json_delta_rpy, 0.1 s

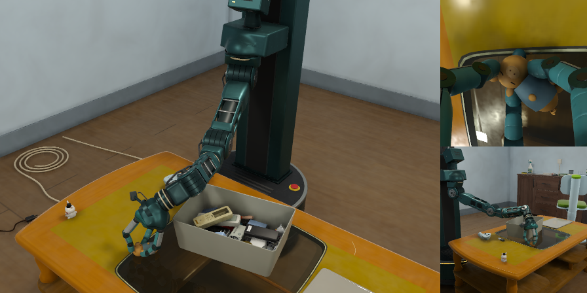R 754 147 23, 34 -17 -93, -77 52 -38, 25, tips 0 -24 152, 20 12 151, -13 7 152. Camera 1376 888 905, -69 -52 -50, -61 79 2

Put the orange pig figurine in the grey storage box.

{"arm": {"position": {"x": 0.0, "y": 0.0, "z": 12.0}, "grip": 0.07}}
